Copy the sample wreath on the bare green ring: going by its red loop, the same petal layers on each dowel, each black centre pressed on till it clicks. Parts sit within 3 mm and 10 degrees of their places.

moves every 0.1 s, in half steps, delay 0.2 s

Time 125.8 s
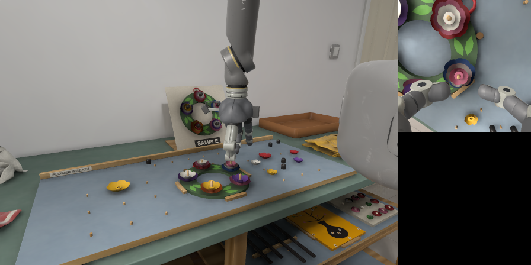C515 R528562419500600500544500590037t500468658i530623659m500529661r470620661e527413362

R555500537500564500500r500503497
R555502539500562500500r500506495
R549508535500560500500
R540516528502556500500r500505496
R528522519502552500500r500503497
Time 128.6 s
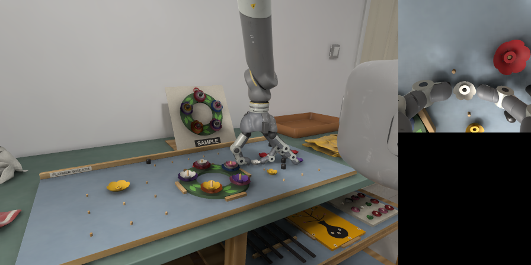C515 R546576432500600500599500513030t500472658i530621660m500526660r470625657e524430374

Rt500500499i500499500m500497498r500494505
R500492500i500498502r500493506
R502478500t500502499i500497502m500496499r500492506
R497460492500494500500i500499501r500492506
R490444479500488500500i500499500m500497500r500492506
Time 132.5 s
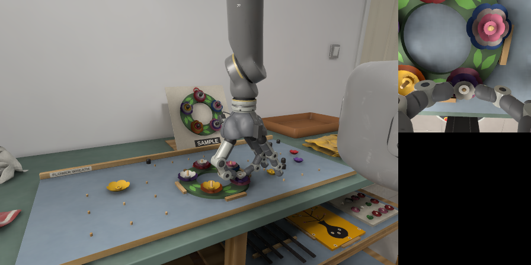C515 R527569394500600500589500545028t500472658i530611668m500524660r470608669e519410353

Rt500495500m500504500
hold
Rt500498500i500507495m500503500r500508495
Ri500510492r500512491
Ri500510492r500512491
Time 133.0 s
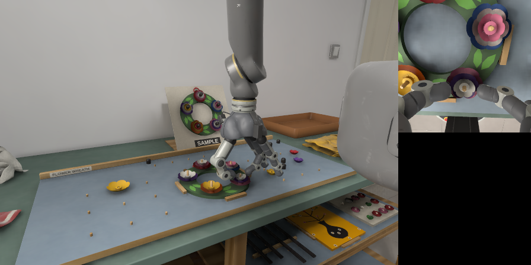C515 R527569394500600500589500545037t500468658i530611668m500528661r470609669e519410353

Rr500505496
R500492500r500508493
R500480500i500505496r500505496
R509474509500502500500i500505496
R524476524500508500500r500502498
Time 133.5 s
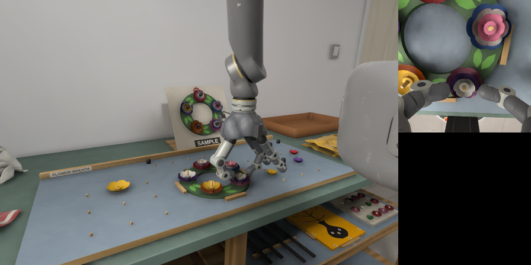C515 R527567394500600500590500545038t500468658i530620661m500530661r470622660e519409351

R542484544500516500500
R564490566500520500500i500502498
R579494580500524500500
R587498586500526500500
R588498590500526500500
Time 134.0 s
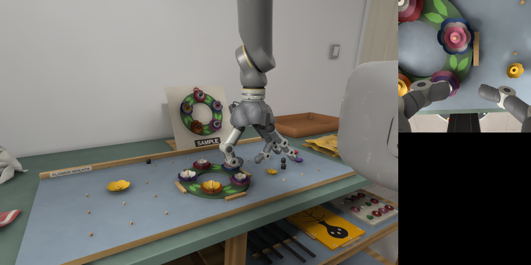C515 R538562406500600500595500533039t500468658i530623659m500530661r470625657e524410358

R588500590500528500500
R590500591502530500500
R590500589502528500500
R588500588502526500500
R588502590502526498500
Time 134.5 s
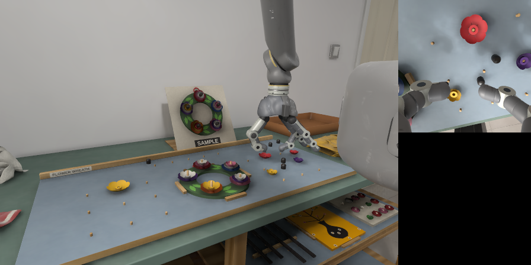C515 R563562431500600500600500506039t500468658i530623659m500530661r470625657e534422374

R581508584502524498500
R574514573502522500500
R553520555502518500500
R529526531502510500500
R511522511502504500500
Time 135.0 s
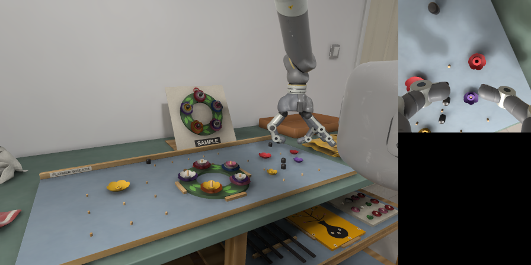C515 R585564454500600499598500482039t500468658i530623659m500530661r470625657e546438387

R502510502
hold
hold
hold
hold
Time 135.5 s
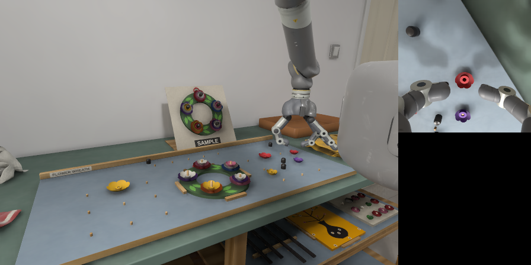C515 R588568457500600500598500479039t500468658i530623659m500530661r470625657e547441388

R500508500500502500500
R500518500
R502528500
R502530500
R500524500
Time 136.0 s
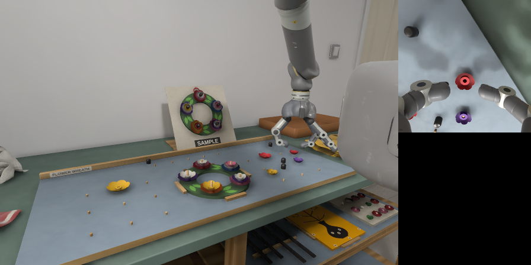C515 R588571457500600500598500478039t500468658i530623659m500530661r470625657e548443389

R498516500
hold
hold
hold
Rt500506500i500502498m500495500
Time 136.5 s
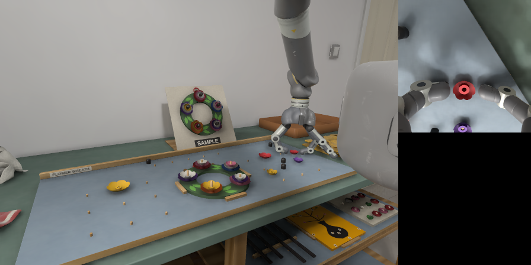C515 R588576457500600500598500478038t500468658i530623659m500530660r470625657e548446390

hold
Rm500495500
Rt500503500m500495500
Rt500499499i500502498m500498499r500499501
Rt500500498i500499500m500497498r500495504
R500494500i500497502r500493506
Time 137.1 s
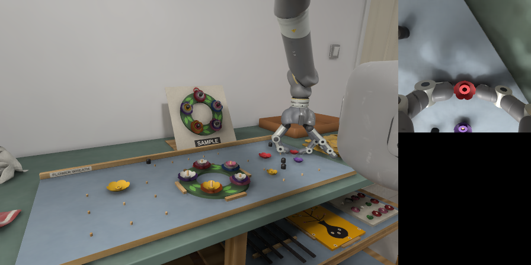C515 R588576457500600500598500478029t500473659i530622660m500525661r470625657e548446390

R500480500t500502499i500497503m500496499r500493506
R495462493500502500500i500499501r500492506
R485448485500504500500r500493505
R465446469500506500500i500499500
R442458449500506500500r500495503
